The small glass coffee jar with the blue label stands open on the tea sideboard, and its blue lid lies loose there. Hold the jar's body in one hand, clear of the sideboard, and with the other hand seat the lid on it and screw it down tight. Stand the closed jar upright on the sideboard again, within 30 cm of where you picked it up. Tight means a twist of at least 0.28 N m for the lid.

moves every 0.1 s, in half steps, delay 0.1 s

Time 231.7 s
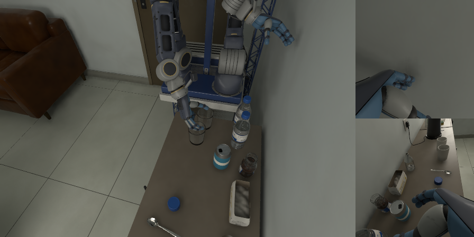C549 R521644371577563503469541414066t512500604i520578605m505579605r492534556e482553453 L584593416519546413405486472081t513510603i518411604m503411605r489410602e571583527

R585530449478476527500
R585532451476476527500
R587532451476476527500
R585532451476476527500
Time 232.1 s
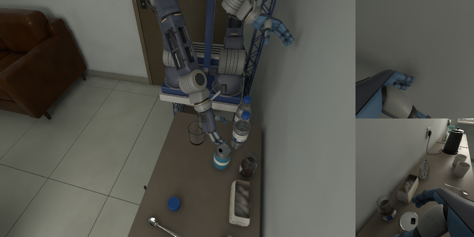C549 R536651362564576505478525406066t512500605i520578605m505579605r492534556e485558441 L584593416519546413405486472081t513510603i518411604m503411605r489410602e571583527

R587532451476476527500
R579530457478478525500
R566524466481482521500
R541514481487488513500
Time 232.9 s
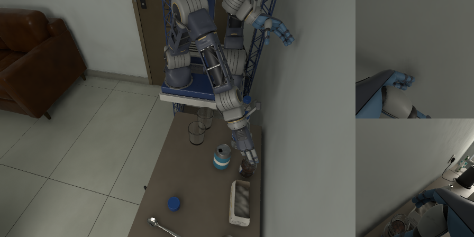C549 R559661348542591499497500400066t512500605i520578605m505579605r492534556e507566427 L584593416519546413405486472081t513510603i518411604m503411605r489410602e571583527

hold
R500496504
R498496504
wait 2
R500500502
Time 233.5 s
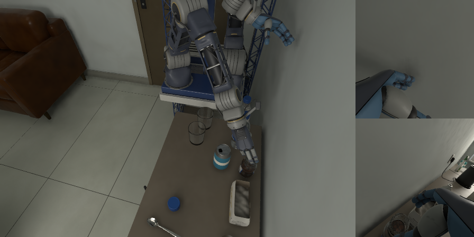C549 R559661348542591499497500400066t512500605i520578605m505579605r492534556e506566427 L584593416519546413405486472081t513510603i518411604m503411605r489410602e571583527

R502512502
R504526500
R508538500
R508544500
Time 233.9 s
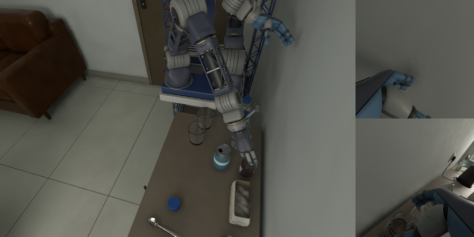C549 R559666348542591499497500400066t512500605i520578605m505579605r492534556e505569423 L584593416519546413405486472081t513510603i518411604m503411605r489410602e571583527

R508542500
R508534500
R506524500
R504518502
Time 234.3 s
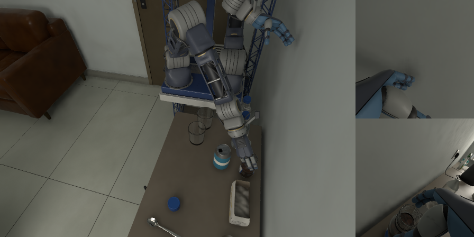C549 R561674348543590499497500400066t512500605i520578605m505579605r492534556e504573417 L584593416519546413405486472081t513510603i518411604m503411605r489410602e571583527

R502510502
hold
hold
Rt500505500i500493500m500495500 Lr500503500
Lt500493502i500504501m500502500
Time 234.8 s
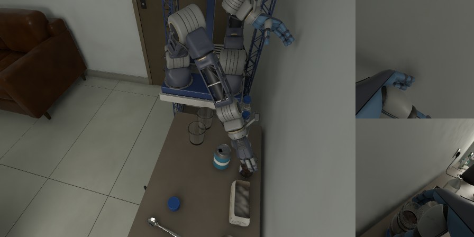C549 R561675348542591499497500400066t512500605i520578605m505578605r492534556e504574416 L584593416519546413405486472081t513510603i518411604m503411605r489410602e571583527

Ri500494500m500495500 Lt500498501i500503501m500503500
Rt500504500i500494500m500495500 Lt500490503i500505502m500504501
Rt500504500i500494500m500495500 Lt500501500i500499500m500501500
Rt500504500i500494500m500495500 Li500499500
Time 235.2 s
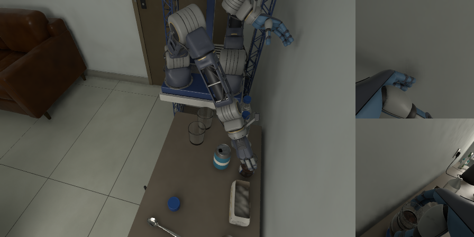C549 R561675348543591499497500400050t513506605i520568605m505571605r492534556e504574416 L584593416519546413405486472077t513504605i518416606m503414606r489413602e571583527

Rt500504500i500495500m500495500
Rt500504500i500499500m500495500
Rt500504500i500501500m500495500
Rt500504500m500495500
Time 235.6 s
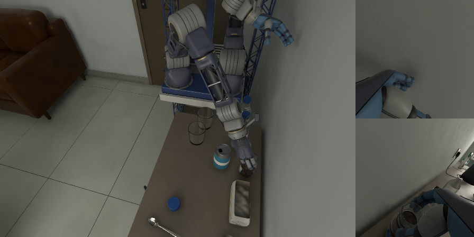C549 R561675347543591499497500400042t513510605i520565605m505566605r492534556e504574416 L584593416519546413405486472081t513507604i518414605m503413605r489413602e571583527

Rt500504500m500500499
Rt500506499i500497500m500497499
Rt501520496i499490499m500489497r500500498
Rt503531490i499483497m500482494
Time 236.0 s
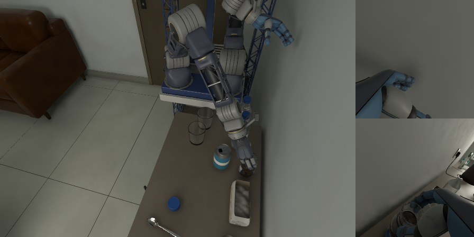C549 R561675348542591499497500400039t513514604i520565605m505565605r492534556e504574416 L584593416519546413405486472081t513508604i518413605m503413605r489413602e571583527

Rt504535488i498482496m500480493r500500497
Rt504536486i498481495m499478492
Rr500500498
Rr500500498
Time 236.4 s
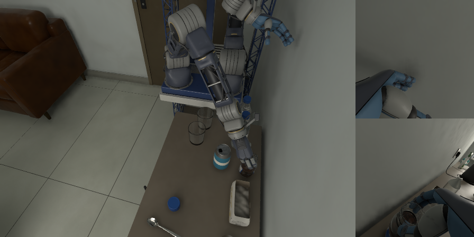C549 R561675348542591499497500400035t513515604i520563605m504563605r492534552e504574416 L584593416519546413405486472081t513508604i518413605m503413605r489413602e571583527

Rr500500498
Rt503533489i499483496m501481494r500500498
Rt501526492i499487497m501485495r500500498
Rr500500498
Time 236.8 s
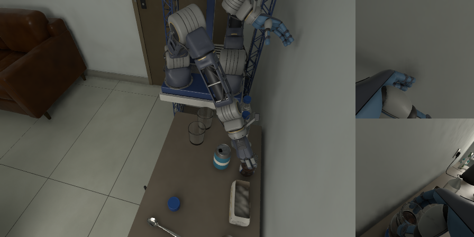C549 R561675348542591499497500400035t513515604i520563605m505563605r492534550e504574416 L584593416519546413405486472081t513508604i518413605m503413605r489413602e571583527

Rr500501498
hold
R500494502
R500482502
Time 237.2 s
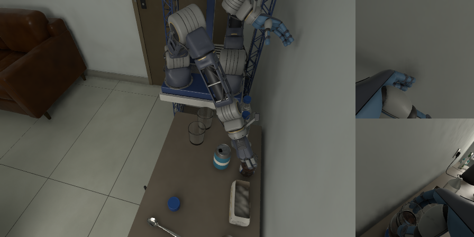C549 R561675348542591499497500400036t513515604i520563605m505563605r492535548e504574416 L584593416519546413405486472081t513508604i518413605m503413605r489413602e571583527

R500464500t502527493r500501499
R496440498t502530491i498485497m500483495
R492422498500498500500t503534488i498483496m500481493
R484410493500496500500t504537486i498482495m500480492
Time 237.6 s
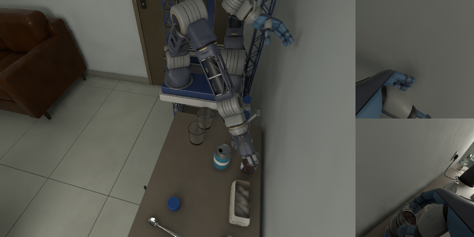C549 R560664347543591499498500400036t512514604i520562605m505563605r492536547e507568424 L584593416519546413405486472081t513508604i518413605m503413605r489413602e571583527

R475404486500494500500
R467402486500492500500r500501500
R461406488500492500500
R444418491500492500500
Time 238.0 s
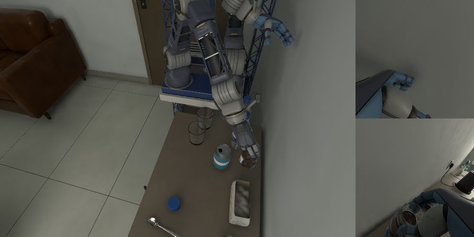C549 R554644344543590502503500400035t512515604i520562605m506563605r492536547e507561435 L584593416519546413405486472081t513508604i518413605m503413605r489413602e571583527

R426432495500490500500 L496498500
R412452503498490500500 L475492486498508498500
R405470510498490500500 L450486471498516494500
R401482514500490500500 L427484455498522492500
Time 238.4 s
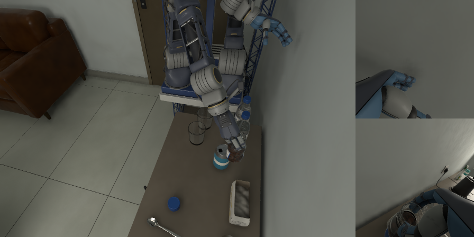C549 R536634344542590504510500401035t512514604i520562605m506563605r492537547e497558440 L578592413515545412403488477081t513508604i518413605m503413605r489413602e571580525

R399486514500490500500 L409484444497526490500
R399488514500490500500 L402486440497528488500
R399488514500490500500 L400490440497530488500
R401486514500490500500 L402502440497530490500
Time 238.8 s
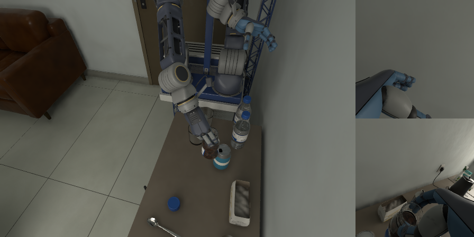C549 R517632347542590507517500401035t512514604i520562605m506563605r492537547e490557442 L560589401503543410400495494081t513508604i518413605m503413605r489413602e569572517

R401486514500492500500 L405510442497530490500
R399486514502492500500 L411516444497530490500
R403486512502490500500 L417522447497530490500
R417488511500492500500t505537486 L419526449497530490500
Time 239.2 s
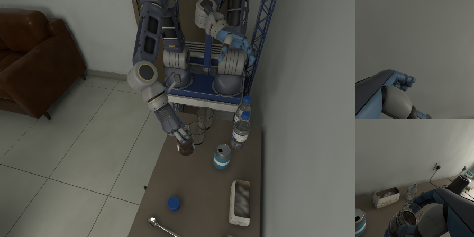C549 R495629349542590510523500403035t512514604i520562605m506563605r492537547e483557443 L539592389487542410401503516081t513508604i518413605m503413605r489413602e564562504

R437490510500494500500 L423526451497530490500
R465494508 L425528451497530490500
R488498503500498502500 L427532451498532492500
R500496502 L429536450500536496500
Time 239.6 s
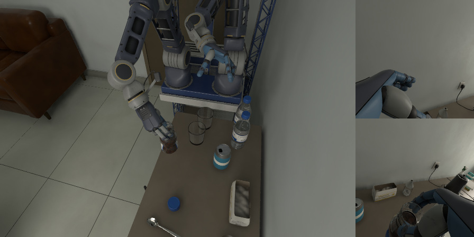C549 R484628351541590512527500404035t512514604i520562605m506563605r492537547e478558442 L522598377470542414408512537081t513508604i518413605m503413605r489413602e558555490

R502496502 L433540448502538498500
L437546448504540500500
L443552446506540502500
L451558447508538504500
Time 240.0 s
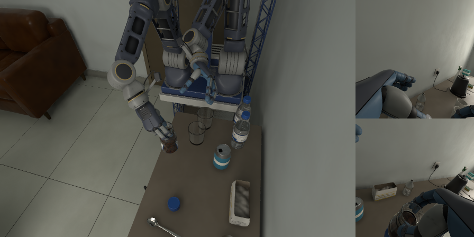C549 R484628351541591512527500404035t512514604i520562605m506563605r492537547e478558442 L505609365445544429425511565081t513508604i518413605m503413605r489413602e554550469

L459564451508538504500
L468572462508538504500
L478580473508538504500
L485572487508534504500
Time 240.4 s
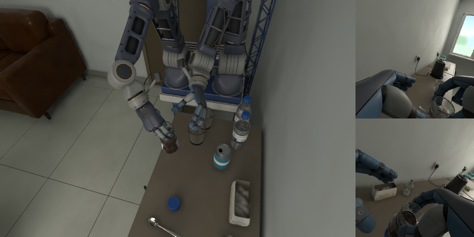C549 R484628351541591512527500404035t512514604i520562605m506563605r492537547e478558442 L497625356427546450445503583081t513508604i518413605m503413605r489413602e551550449

Rt506538486m498480493 L490558499506526504500
L496532504502514502500
L500508504500506502500
hold
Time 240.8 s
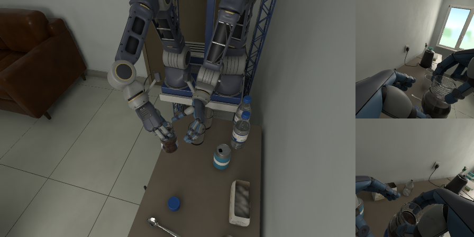C549 R484628351541591512527500404035t515514604i519562605m503562605r492537547e478558442 L495634356420546461456500590081t513508604i518413605m503413605r489413602e551552440

hold
Rt501537485m501482493
hold
Rt500537486 L500496502
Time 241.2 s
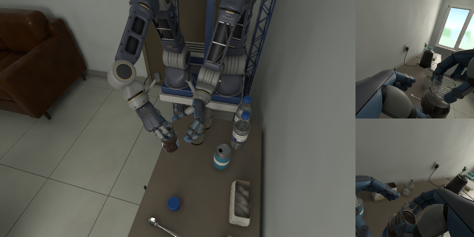C549 R484628351541591512527500404035t516515604i519562605m503561605r492537547e478558442 L495634356420546461456500590081t513508604i518413605m503413605r489413602e551552440

R502496502
hold
Rt499537486
hold
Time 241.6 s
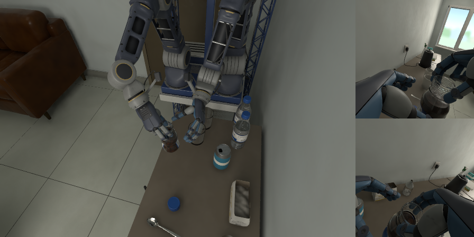C549 R484628351541591512527500404035t515515604i519562605m503562605r492537547e478558442 L495633356420546461456500590081t513508604i518413605m503413605r489413602e551552440

hold
L490506495502500496500
L477516491506500494500
L467524486506500494500
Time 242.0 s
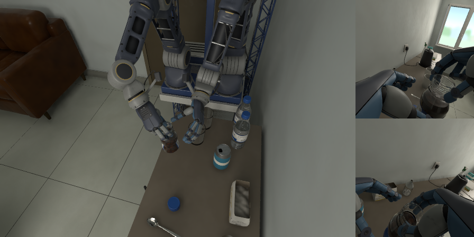C549 R484628351541591512527500404035t512515604i520562605m503563605r492537547e478558442 L493635355421548462456499590081t513508604i518413605m503413605r489413602e550552438

L463526486506500494500
L465524486
L469520486
L475516488
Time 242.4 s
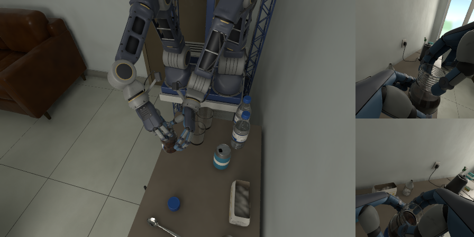C549 R484628351541591512527500404035t512515604i520562605m503563605r492537547e478558442 L486640352423552463456497590081t513508604i518413605m503413605r489413602e548554431

L482512493
L490506497
hold
hold
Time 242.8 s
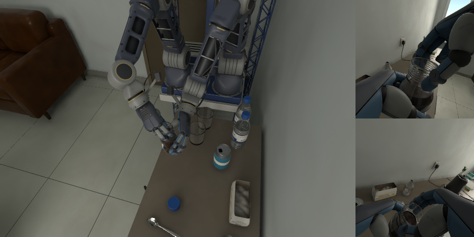C549 R484628351541591512527500404035t512515604i520562605m503563605r492537547e478558442 L483643350423551463456497590081t513508604i518413605m503413605r489413602e545557425

hold
Lt500494500i500504500m500505500r500505500
hold
Lt500495500i500505500m500505500r500505500
Lt500495500i500505500m500505500r500505500
Lt500495500i500505500m500505500r500505500
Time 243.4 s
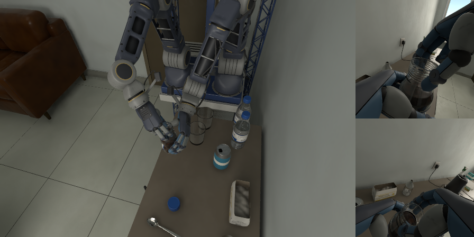C549 R484628351541591512527500404035t512515604i520562605m503563605r492537547e478558442 L483643350423551463456497590070t513501604i518419605m503418605r490418602e545557425

Lt500494500i500505500m500505500r500505500
Lt500495500i500505500m500505500r500505500
Lt500495500i500505500m500505500r500505500
Lt500495500i500505500m500505500r500505500
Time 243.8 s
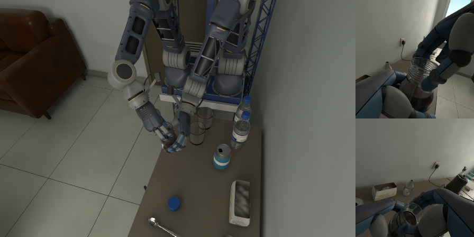C549 R484628351541591512527500404035t512515604i520562605m503563605r492537547e478558442 L483643350423551463456497590059t513496604i518425605m503424605r490424602e545557425

Lt500495500i500505500m500505500r500505500
Lt500495500i500505500m500505500r500501500
Lt500496500i500505500m500505500r500499500
Lt500501500i500505500m500505500
